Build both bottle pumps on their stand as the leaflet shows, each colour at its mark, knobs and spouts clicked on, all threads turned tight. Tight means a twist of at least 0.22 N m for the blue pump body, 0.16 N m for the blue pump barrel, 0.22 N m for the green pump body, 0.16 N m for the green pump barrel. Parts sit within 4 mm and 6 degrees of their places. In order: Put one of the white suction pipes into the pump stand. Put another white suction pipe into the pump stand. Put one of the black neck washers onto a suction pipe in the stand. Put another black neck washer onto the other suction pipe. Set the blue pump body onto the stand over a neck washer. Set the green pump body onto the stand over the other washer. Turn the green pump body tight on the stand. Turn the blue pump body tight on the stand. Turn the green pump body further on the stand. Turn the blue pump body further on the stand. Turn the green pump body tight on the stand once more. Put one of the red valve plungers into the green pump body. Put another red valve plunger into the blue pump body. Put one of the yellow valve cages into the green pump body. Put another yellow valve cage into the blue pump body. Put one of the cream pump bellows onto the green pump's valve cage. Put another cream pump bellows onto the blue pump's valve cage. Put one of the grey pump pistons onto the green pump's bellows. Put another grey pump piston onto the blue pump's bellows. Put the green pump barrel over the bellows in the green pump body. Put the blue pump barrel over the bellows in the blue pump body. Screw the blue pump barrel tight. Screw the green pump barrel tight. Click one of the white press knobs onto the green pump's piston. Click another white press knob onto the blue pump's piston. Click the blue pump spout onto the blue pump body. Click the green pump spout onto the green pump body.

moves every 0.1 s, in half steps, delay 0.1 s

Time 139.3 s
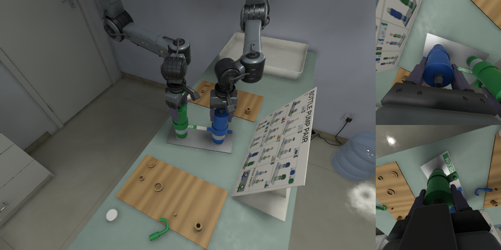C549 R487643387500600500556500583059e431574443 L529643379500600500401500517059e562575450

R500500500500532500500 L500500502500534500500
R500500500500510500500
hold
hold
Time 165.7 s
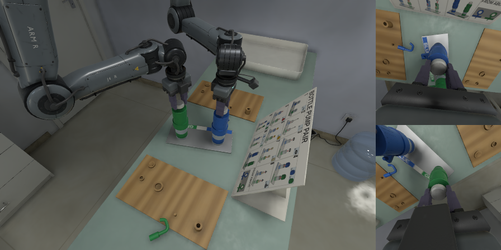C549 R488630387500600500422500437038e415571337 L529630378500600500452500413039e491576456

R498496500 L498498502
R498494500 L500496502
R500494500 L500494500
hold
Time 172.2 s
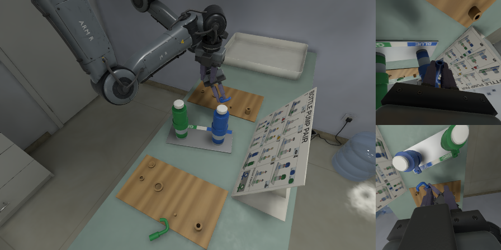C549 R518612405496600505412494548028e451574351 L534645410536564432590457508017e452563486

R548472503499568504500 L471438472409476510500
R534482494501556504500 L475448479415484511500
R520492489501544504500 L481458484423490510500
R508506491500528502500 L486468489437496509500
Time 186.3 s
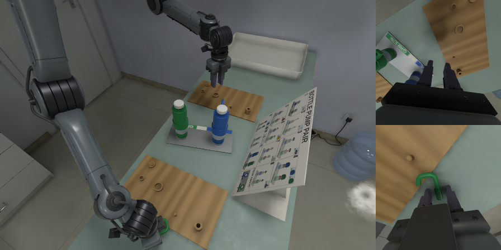C549 R467680282500600500539500408038e422572336 L529638428500600500588500548028e467568492

hold
R500500500500500500462
hold
hold
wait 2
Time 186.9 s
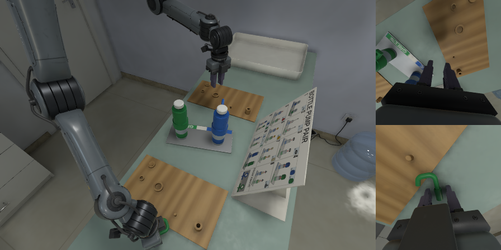C549 R467681282500600500539500408038e422572336 L529638428500600500588500548028e467568492

hold
hold
hold
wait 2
R500478502502500498500 L496496491
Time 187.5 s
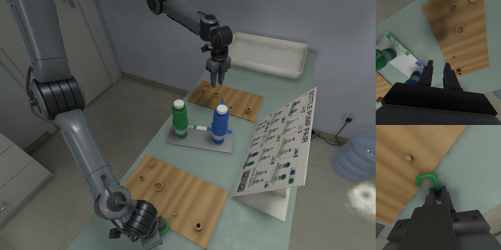C549 R467681282500600500539500408017e422572336 L529638428500600500588500548028e467568492

R505456507503500496500 L490488478500498502500
R515448529508498489500 L483480460
R528446560514496478500e498512565 L478474443500498502500
R541448589518496469500e511514581 L474468432499498504500
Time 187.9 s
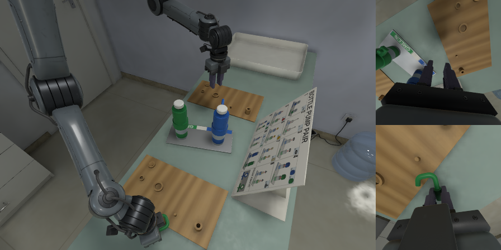C549 R469673285504600502540501408017e419573341 L527635423499600499587501548028e469569490

R549454609523496464500 L470464421497496504500
R554458616526496458500 L467462415
R557460620529494452500 L467464415497498504500
R559460623530494449500e505498540 L467466413497496504500
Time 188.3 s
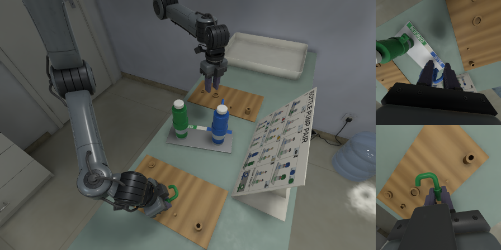C549 R479662306530594518543503410017e422575359 L520628406498600498586503550028e475573484

R559460621530494447500e474494522 L466466410499496504500
R559462623531494445500e454490508 L465470412499498504500
R555462622530496447500e453490501 L465474412497498504500
R551462619528496448500e462490497 L466482419497498504500
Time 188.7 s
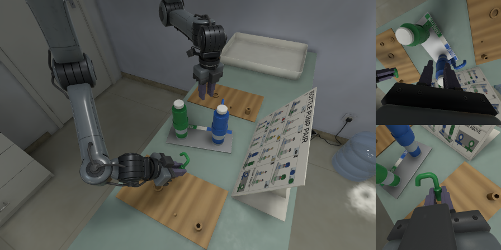C549 R492654333562569538549504413017e418574365 L513620387495600497585506552028e481575471

R550464615526496448500e474494489 L471492427497498504500
R543468599525498454500e489498482 L476506443498498502500
R532474579522500459500e502502476 L483518460500498502500
R524482557516500466500e512504468 L491524480500498502500
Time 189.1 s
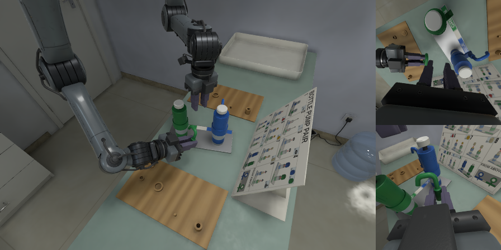C549 R503646357580534550552502415017e412573363 L506619370493600496584508554028e485576459

R514488535513498476500e516504466 L495522493
R505492517506498487500e512502478 L498514500
R501498504e503500492
hold
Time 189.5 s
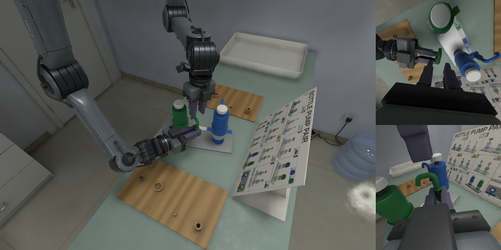C549 R506643366584513552553500415017e415574357 L505623368493600496583508554028e485575457

hold
L500512500
L498526500
L498540500
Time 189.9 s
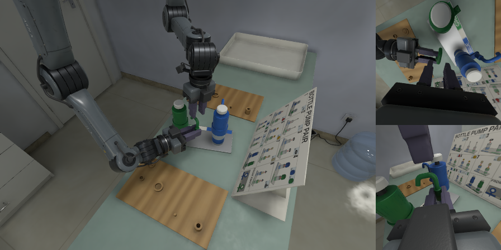C549 R506643366584513552553500415017e415574357 L505624368492600496583509554028e486575457

L496548499498500500500
L498538498
L498522500
L500510498
